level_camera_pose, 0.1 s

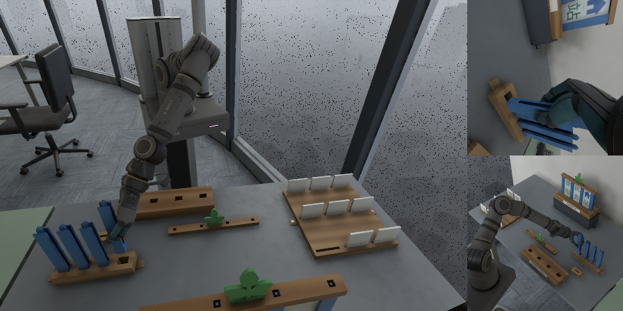R -280 501 387, -58 81 -11, 18 -1 -98, 13, tips 13 26 104, 17 52 105, 3 52 105. Base. Camera 625, 1 57 82, 100 -2 0
R430625347442581489518499402013t500500500i500500500m500500500 B500500500

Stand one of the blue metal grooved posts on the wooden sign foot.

R426622362442581490517500401000t501514495i500492497m500496498
